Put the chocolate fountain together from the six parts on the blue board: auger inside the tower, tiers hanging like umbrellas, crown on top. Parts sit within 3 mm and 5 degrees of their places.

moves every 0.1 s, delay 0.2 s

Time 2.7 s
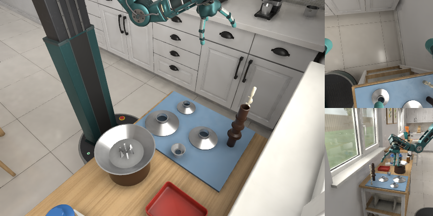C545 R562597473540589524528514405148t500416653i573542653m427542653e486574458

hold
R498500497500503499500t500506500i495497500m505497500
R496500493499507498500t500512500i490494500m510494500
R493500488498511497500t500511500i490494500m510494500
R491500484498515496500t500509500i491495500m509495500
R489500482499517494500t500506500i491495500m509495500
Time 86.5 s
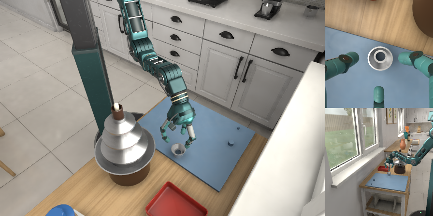C545 R522659366497599487440509579069t500457653i537521653m463522653e485607445

R499508500505500498500
hold
hold
hold
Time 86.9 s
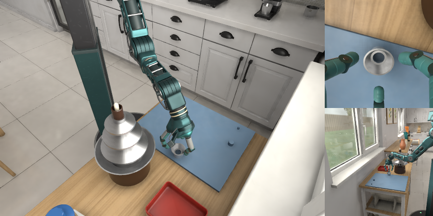C545 R521664365500600500439500580069t500457653i537521653m463522653e485604440

R500510501
R500520501
R500523501
R500520500
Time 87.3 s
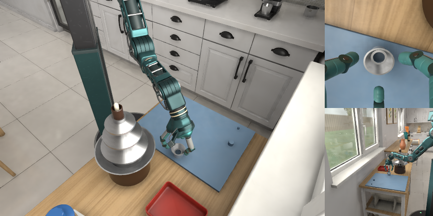C545 R521667365500600500439500580069t500457653i537521653m463522653e485604440

R500518500
R500516500
R500510500
hold
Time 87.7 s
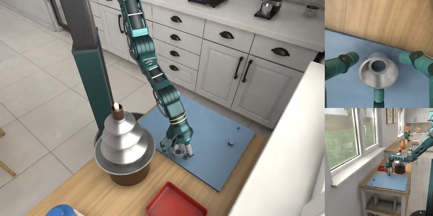C545 R521675365500600500439500580069t500457653i537521653m463522653e486602438

hold
Rt500503500i497498500m502499500
Rt500509500i492495500m507496500
Rt500512500i489494500m510494500
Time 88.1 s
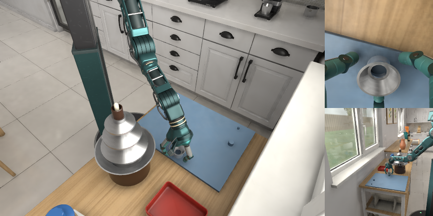C545 R521677365500600500439500580069t500457653i537521653m463521653e486602438

Rt500513500i489494500m511494500
Rt500513500i489493500m511494500
Rt500508500i495497500m511494500
Rt500506500i494497500m505497500
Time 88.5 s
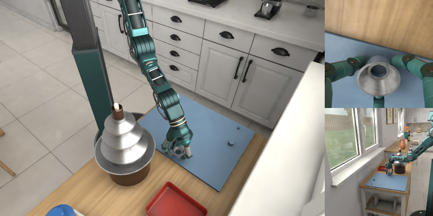C545 R521677365500600500439500580040t500473653i524514653m475515653e486602438

Rt500505498i492495497m506496497
Rt500513494i482490491m515491492
Rt500514493i482489490m517490491
Rt500513494i483490491m516491492
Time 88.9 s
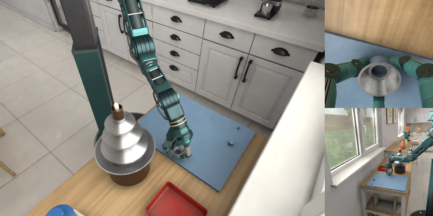C545 R521677365500600500439500580035t500476653i522513653m477513653e486602438

Rt500513494i482489490m518490491
Rt500515493i480488489m520489490
Rt500516493i478487488m521488489
Rt500517492i477487487m523487488
R500498500t500518492i476486486m524487487
R500490500499500499500i475486486
R500481501496500499500t500519491m525486486
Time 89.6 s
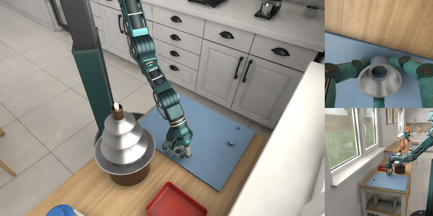C545 R521677365500600500439500580033t500477652i522513652m477513652e486602438

R500474502490500498500i474485485
R500471504485500496500t500520490i473485483m527485484
R498469506482500494500t500521489i471484482m528484483
R497467507482499494500t500521490
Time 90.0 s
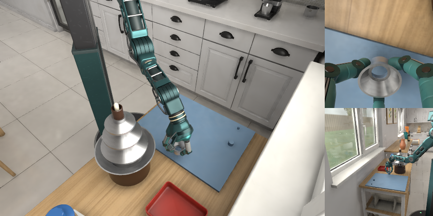C545 R522669365502599490440509579033t500477652i522512652m477513652e482610448

R494465506482500494500i472484483
R490463505481500493500
R485459504481501492500
R481455504482501492500
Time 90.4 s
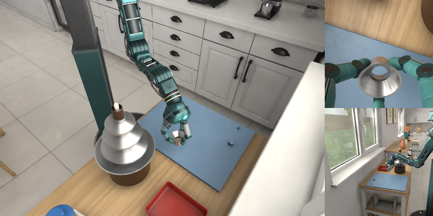C545 R520654367511593465441535573033t500477652i522512652m477513652e476618462

R478451502484502493500
R475450500486502495500
R474449497489502496500
R474450495492502498500
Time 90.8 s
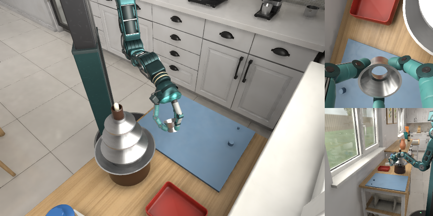C545 R512635368520579443448558562033t500477652i522512652m477513652e470621471

R474450494497502500500
R474449492501502502500
R474448490505502503500
R474449488509502505500
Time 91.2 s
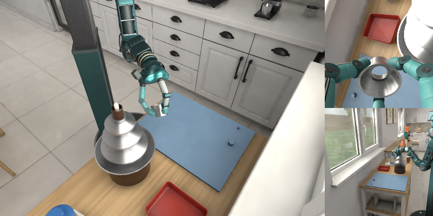C545 R501613366520574435451565558033t500477652i522512652m477513652e469619464

R473452486514501506500
R471457485517501506500
R468466483518501506500
R467476483519501506500
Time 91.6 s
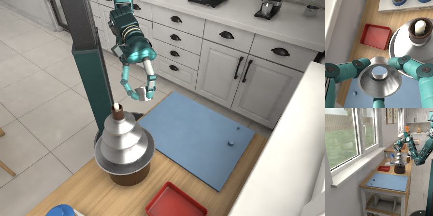C545 R490593361514583446448552568033t500477652i522512652m477513652e468606438

R469488483520500506500
R473497485519500506500
R483502490515500504500i471485483m529485483
R493503495510500503500i471485483m529485483
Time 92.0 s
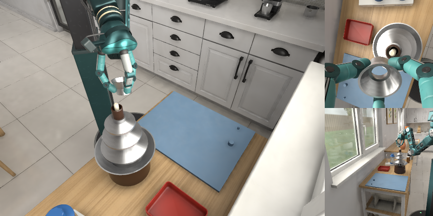C545 R476585354505596472445527579033t500477652i522512652m477513652e463588420

R498502499505500502500i471485483m529485483
Ri471485483m529485483
Ri471485483m529485483
Ri471485483m529485483
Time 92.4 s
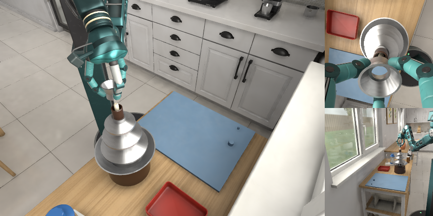C545 R473586353502599485444514582033t500477652i522512652m477513652e463583417

R500501500i471485483m529485483
R500510500499500500500i471485483m529485483
R500518501497500499500i471485483m529485483
R500520502i471485483m529485483
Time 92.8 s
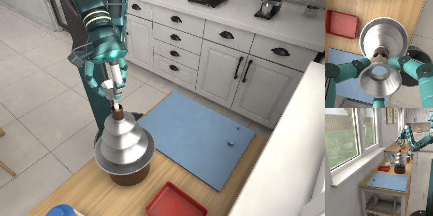C545 R473587353502599484444514582033t500477652i522512652m477513652e463585418

R500516502i471485483m529485483
R500512500i471485483m529485483
R500509499501500501500i471485483m529485483
R501506498502500501500i471485483m529485483
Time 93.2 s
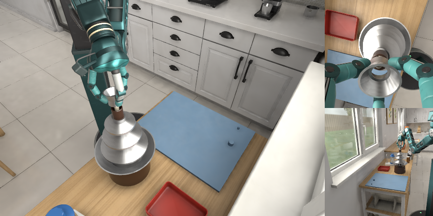C545 R473594353503598481444517581033t500477652i522512652m477513652e462590422

R501503497503500500500i471485483m529485483
R501503497504500500500i471485483m529485483
R500503497504500501500i471485483m529485483
R500502498504500501500i471485483m529485483
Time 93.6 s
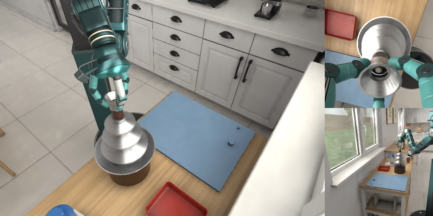C545 R473597352502599485444514582033t500477652i522512652m477513652e463589421

R500501499505500501500i471485483m529485483
R501502499505500501500i471485483m529485483
R501502499505500501500i471485483m529486483
R500502499505500501500t500520491i471486483m530486483
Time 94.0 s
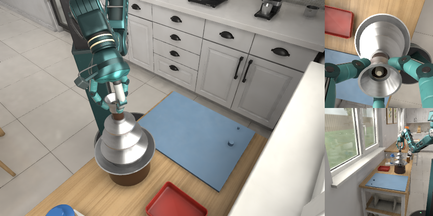C545 R473598352500600492444507583033t500477652i522512652m477513652e463586419

R500502499505500500500i471486483m530486483
R500503499504500500500i471486483m530486483
R500503500503500501500i471486482m530486482
Ri471486482m530486482
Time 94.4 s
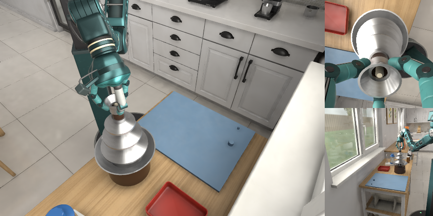C545 R473599351500600499444501583033t500477652i522512652m477513652e464583417

Ri471486483m530486483
R500500500i471486483m529486483
Ri471486483m529486483
Rt500516493i477489488m523489488
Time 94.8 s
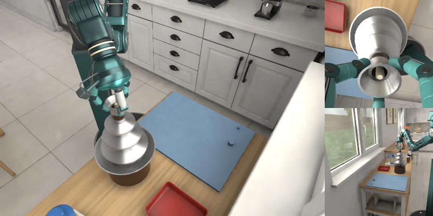C545 R473600351499600501444498583033t500477652i522513652m477513652e464583417

Rt500505498i492496497m508496497
Rt500499500i501500500m499500500
Rt500499500
Rt500498500i501501500m499501500
Rt500498500i501501500m499501500
Rt500494500i505503500m496503500
Rt500489500i509505500m491505500
Rt500485500i512507500m488507500
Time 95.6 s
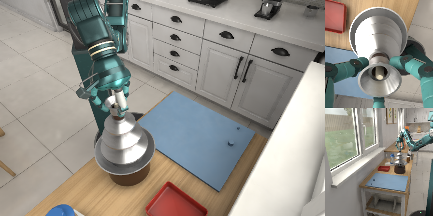C545 R473600351499600501444498583042t500472652i525515653m474515653e464583417

Rm491505500
hold
hold
hold
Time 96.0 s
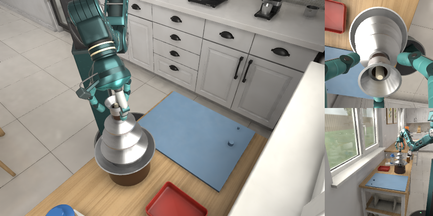C545 R473600351499600501444498583069t500457652i537521653m463522653e464583417

hold
R500486500
R500473500t500497500i503501500m498501500
R500469501495498499500t500492500i507504500m493504500
R499475503491496499500t500490500i509505500m491505500
